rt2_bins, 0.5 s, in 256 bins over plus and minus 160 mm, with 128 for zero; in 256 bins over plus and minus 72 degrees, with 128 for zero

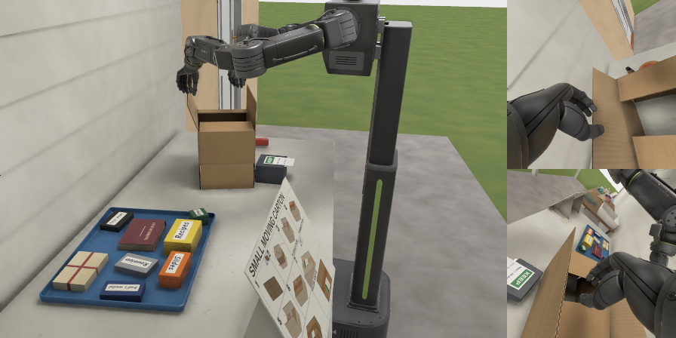R 440 25 359, 1 0 -100, 3 100 0, 24, tips 13 21 105, 17 57 105, 3 58 106, -11 58 102, -23 59 92. L 592 153 347, -1 0 -100, -75 67 0, 24, tips 13 -21 105, 18 -58 105, 3 -57 106, -10 -58 102, -23 -60 92. Base. Camera -70 1667 746, 25 -88 -40, -96 -27 1

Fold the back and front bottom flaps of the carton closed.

0 62 121 132 129 129 124 177 128 128 128 128 128 128 128 128 128 128 128 128 128 128 128 160 122 126 128 129 132 179 128 128 128 128 128 128 128 128 128 128 128 128 128 128 128 128 128 128
